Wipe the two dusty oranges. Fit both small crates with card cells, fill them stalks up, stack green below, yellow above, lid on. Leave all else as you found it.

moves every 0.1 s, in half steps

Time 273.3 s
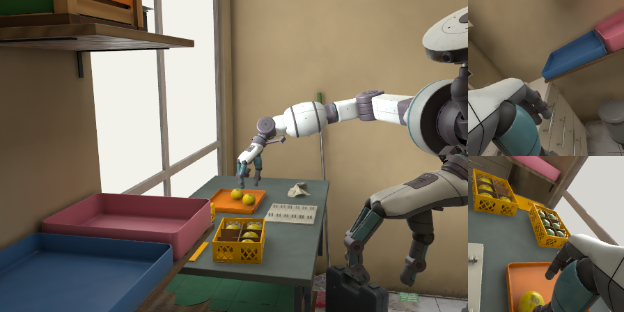C511 R511614697497600497421496439032t521521653i521594655m509554593e639536704 L555573403480598496596520519060t521482654i534403655m509402655e695543364

R498532510
hold
hold
hold
hold
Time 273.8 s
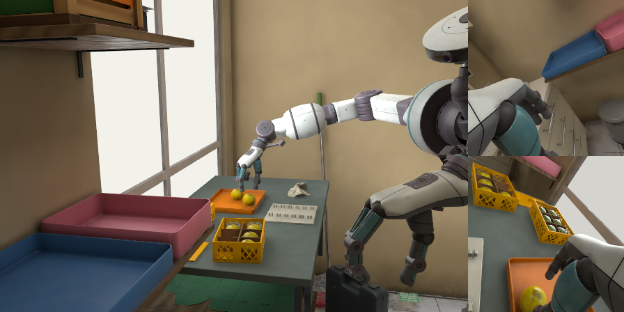C511 R511618698497600498420497440032t521521653i521594655m509554593e638536703 L555573403480598496596520519060t521482654i534403655m509402655e695543364

R502516500t500498500i500503500
R502534502
R502546502
R500544502
R502538500
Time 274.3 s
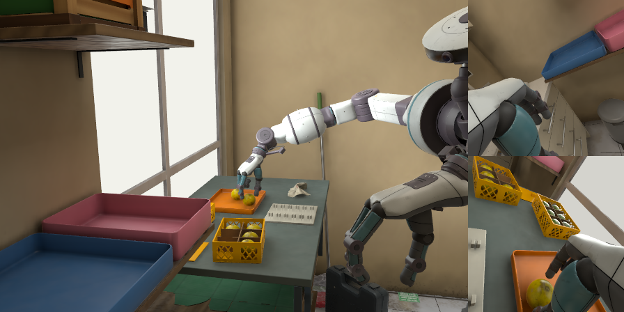C511 R511627699498600498420497440035t521520653i521597655m509554593e636536703 L555573403480598496596520519060t521482654i534403655m509402655e695543364

R500526500
R500514500
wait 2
Rt500503500i500498500
Rt500506500i500495500
Ri500494500
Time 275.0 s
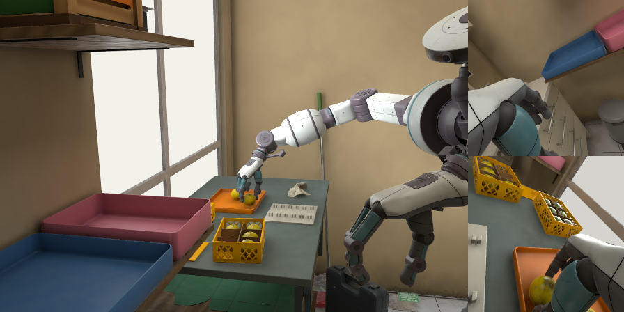C511 R511629699497600498420497440031t521523654i521594655m509554593e634536703 L555573403480598496596520519060t521482654i534403655m509402655e695543364

Rt500501500i500499500
Rt501505499i501494499m500500499
Rt501511498i502489498m500500496
Rt501515497i502485497
R500502500m500500496
Rt500515498m500500496
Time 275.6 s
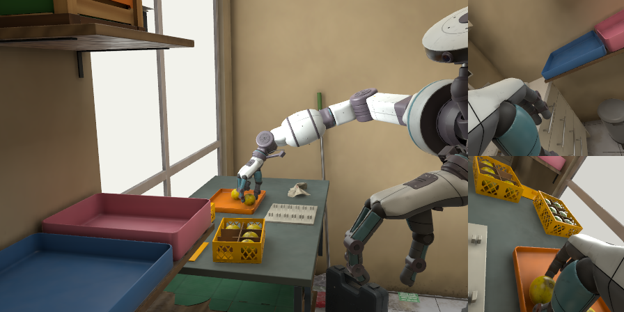C511 R511629699497600498420497440028t522525653i522592654m509554588e634536703 L555573403480598496596520519060t521482654i534403655m509402655e695543364

Rm500500496
R500494500t501514498m500500496
R500470500
R500440498m500500496
R498412490
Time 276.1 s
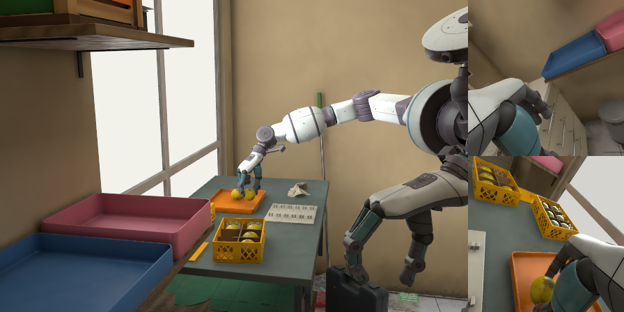C511 R511622698497600498420497440028t521525653i522592654m509555582e637536703 L555573403480598496596520519060t521482654i534403655m509402655e695543364

R495402472m500500496
R490420442
R485452409m500501498
R482480391500498500500
R480492385
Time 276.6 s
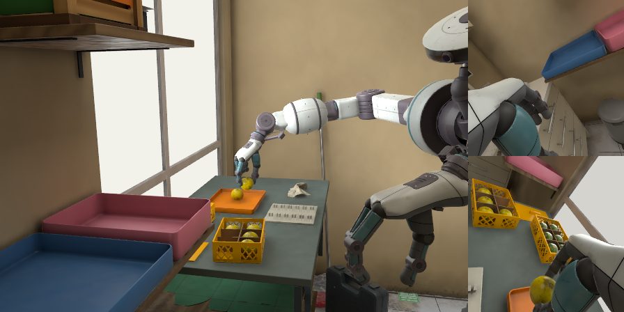C511 R508607679497600498421497439028t521525653i522592654m509555579e639535703 L555573403480598496596520519060t521482654i534403655m509402655e695543364

R480496385
R482496385
R482498385e462480493
R482498385e454480488
R482498385e452476486
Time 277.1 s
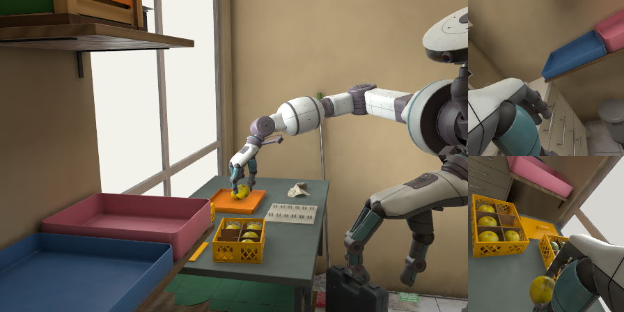C511 R503607649497600499421497439028t521525653i522592654m509555578e630529701 L555573403480598496596520519060t521482654i534403655m509402655e695543364

R480496385e445470482
R482496385
R482496385
R482496387
R482498387
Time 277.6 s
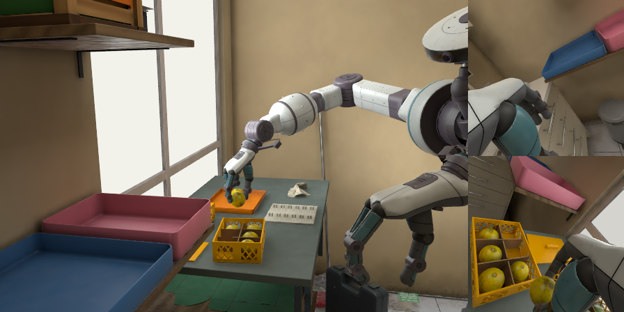C511 R499606623497600498421497439028t521525653i522592654m509555578e614520695 L555573403480598496596520519060t521482654i534403655m509402655e695543364

R480496385
R480496385e424462453
R482496387500498500500e424466449
R482498387e422470443
R482496387
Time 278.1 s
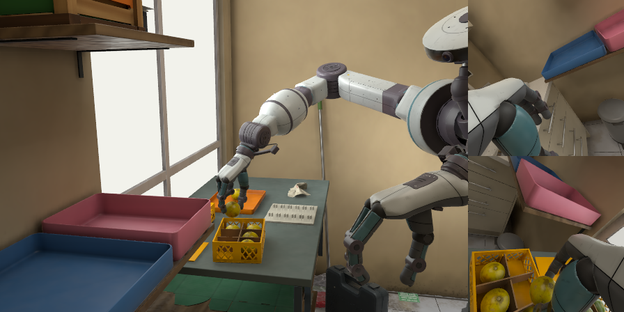C511 R493605590498600498421497438028t521525653i522592654m509555578e594510682 L555573403480598496596520519060t521482654i534403655m509402655e695542364

R482498389
R484504399
R485514417
R490524448
R495530476
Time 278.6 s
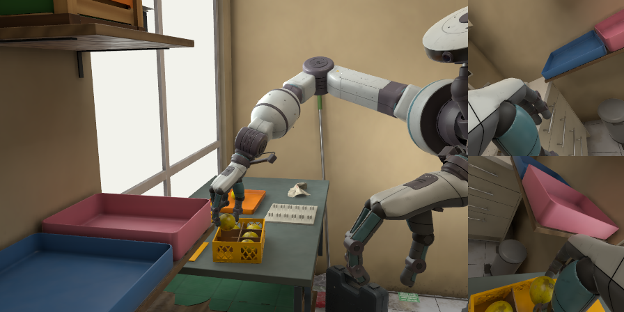C511 R490608569498600499421497438028t521525653i522592654m509555578e577505667 L555573403480598496596520519060t521482654i534403655m509402655e695542364

R500524494
hold
hold
hold
R502514500
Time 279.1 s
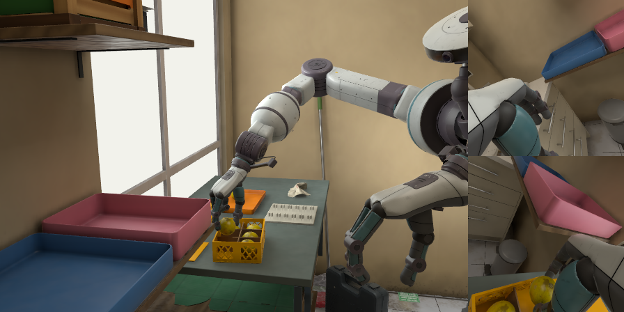C511 R490611569497600498421496438028t521525653i522592654m509555578e576506666 L555573403480598496596520519060t521482654i534403655m509402655e695542364

R502528500t501511498i501489499
R502536502500502500500t502510498i501491499
R500532500t502509498
R500528500i501491499e494524502
R500524498t500508499i501492499
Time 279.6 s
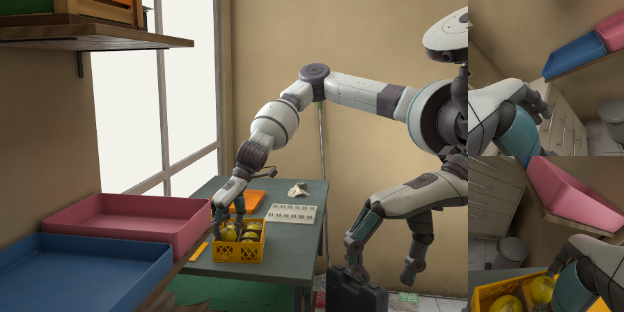C511 R490618569497600498421497439029t523525653i522592655m509555578e574511665 L555573403480598496596520519060t521482654i534403655m509402655e695542364

R498514500
hold
Rt500508499
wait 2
R500502500t500507499i501494499
Rt500503500i500497500
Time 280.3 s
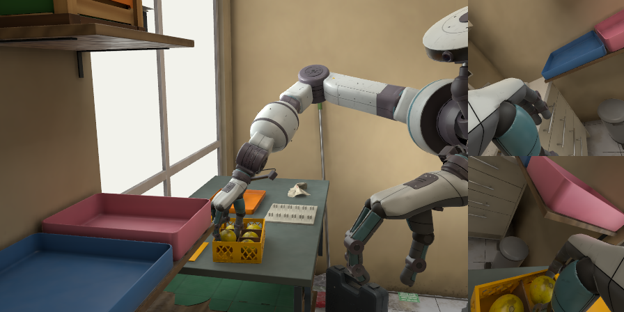C511 R490620569497600498421497439029t522524653i522593655m509555578e574512665 L555573403480598496596520519060t521482654i534403655m509402655e695542364

Rt500499500i500501500
R500500500
R500498500t500499500
R500478502
R500452506
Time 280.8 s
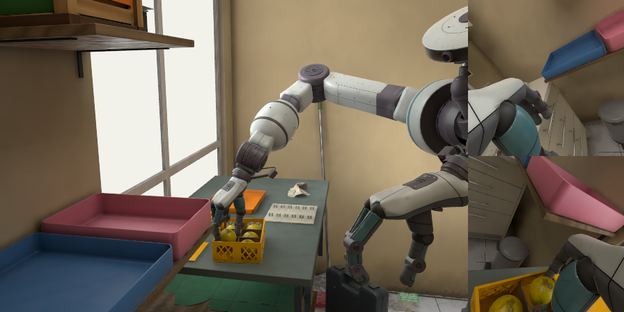C511 R490617569497600498421497439032t522522653i522594655m509555578e574511666 L555573403480598496596520519060t521482654i534403655m509402655e695542364

R501432526
R504432552t500499500m500499505
R505452580t499499500m500498508e560494552
R504482600m500499510
R506502610m500500508
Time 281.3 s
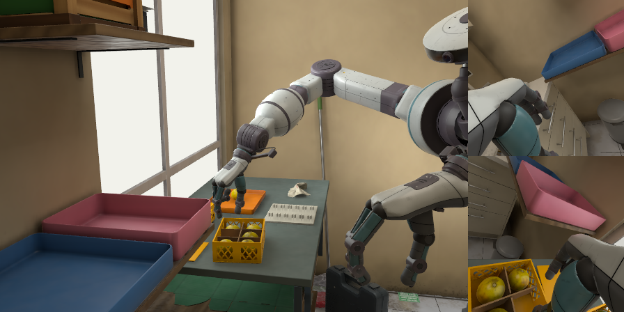C511 R491606587497600498421496439031t522522653i522594655m509554588e586507676 L555573403480598496596520519060t521482654i534403655m509402655e695543364

R504504610m500501506
R506504608
R506504608
R506504608500500498500m500500501
R506504610
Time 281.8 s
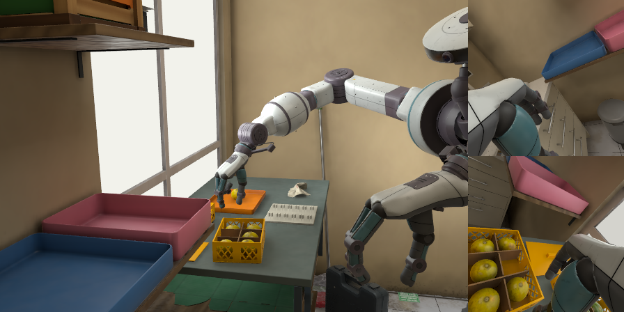C511 R492607612497600498421496439032t522522653i522594655m509554592e603515689 L555573403480598496596520519060t521482654i534403655m509402655e695543364

R506504610
R506504608
R506504608
R506504608
R504504608
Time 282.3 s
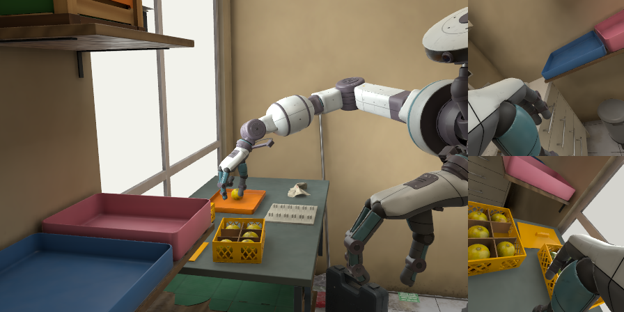C511 R494608643497600498421496439032t522522653i522594655m509554593e616523696 L555573403480598496596520519060t521482654i534403655m509402655e695543364

R504504608
R506504610
R506506610
R506504610
R504504608
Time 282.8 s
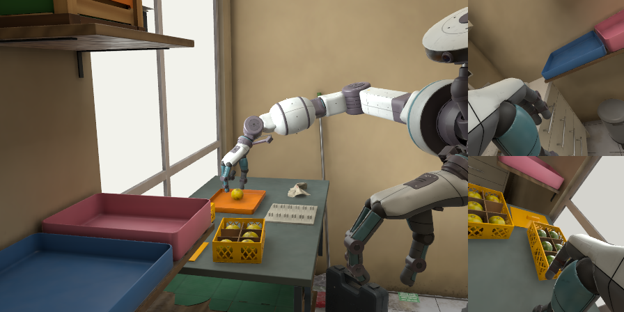C511 R496609672498600498421497439032t522522653i522594655m509554593e624528699 L555573403480598496596520519060t521482654i534403655m509402655e695543364

R504502608
R506504608e504514504
R506506610
R506506610
R504502608
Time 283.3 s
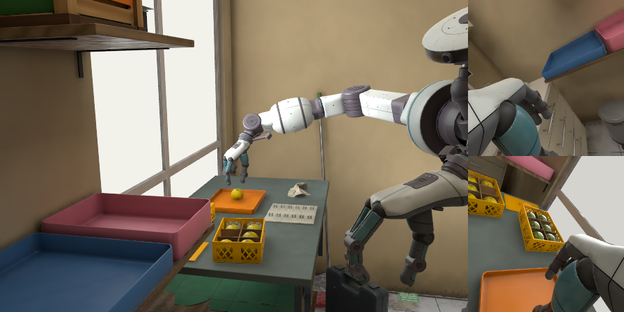C511 R497610700498600497421497439032t522522653i522594655m509554593e624531700 L555573403480598496596520519060t521482654i534403655m509402655e695543364

R506506606
R505516592
R503528574
R502538546
R501540522
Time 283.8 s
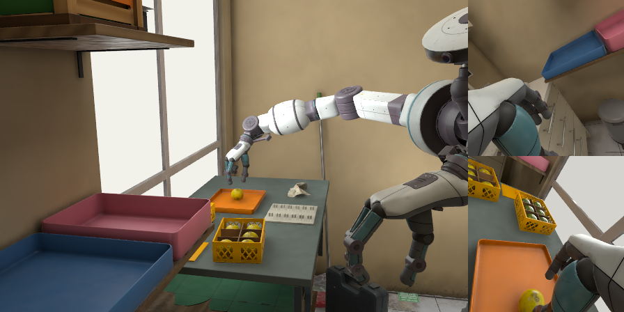C511 R498616719498600498421497439032t522522653i522594655m509554593e617533697 L555573403480598496596520519060t521482654i534403655m509402655e695543364

R500528506
hold
R500500500
hold
R500502500t500499500i500501500
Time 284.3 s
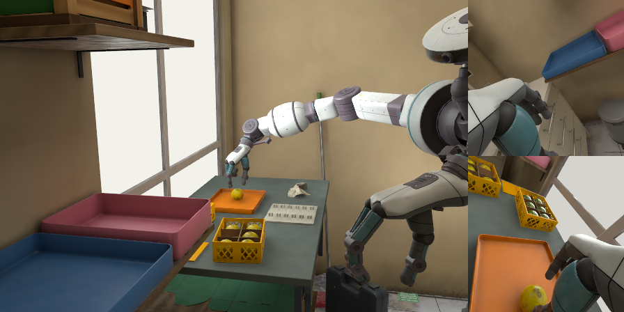C511 R498618719498600498421497439032t522522653i522594655m509554593e616533697 L555573403480598496596520519060t521482654i534403655m509402655e695543364

R502520500500502500500t500497500i500503500
R504544500
R502554500500502502500t500498500
R500548500
R500530500
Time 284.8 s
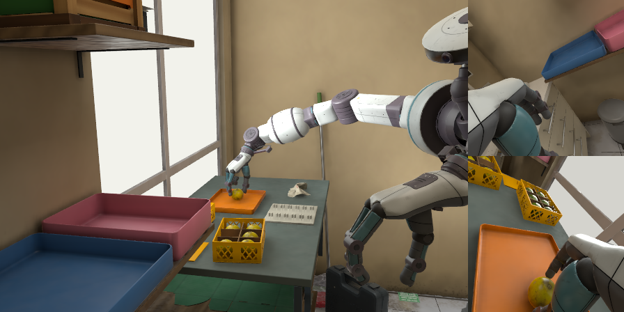C511 R499629719497600498420497440036t521519653i522597655m509554593e614536696 L555573403480598496596520519060t521482654i534403655m509402655e695543364

hold
hold
hold
Rt500502500i500499500
Rt500505500i500496500
Rt500505500i500495500
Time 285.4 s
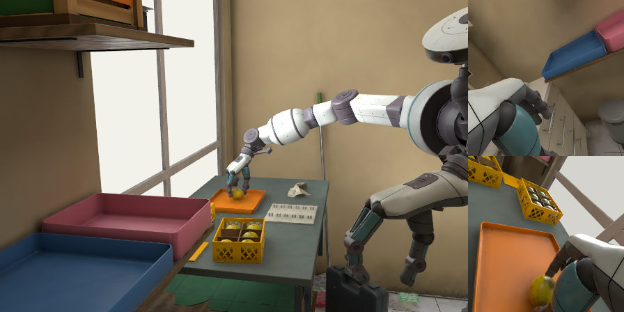C511 R499629719497600498420496440033t521521653i522595655m509554593e614537696 L555573403480598496596520519060t521482654i534403655m509402655e695543364

Rt500505500i500495500
Rt500501500i500498500
Rt500507499i501493499m500500498
Rt501512498i502488498m500499496
Rt501514498i502487498
Rt501515498i502486498m500500496
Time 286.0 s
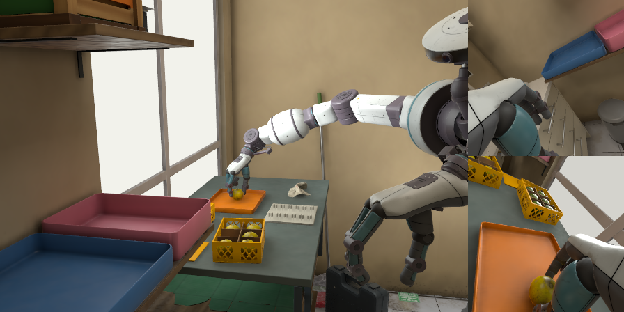C511 R499629719497600498420496440028t521524653i522592654m509554589e614537696 L555573403480598496596520519060t521482654i534403655m509402655e695543364

R500500500m500500496
R500502500m500500496
Ri501486498m500500496
R500498500
R500478500m500500496
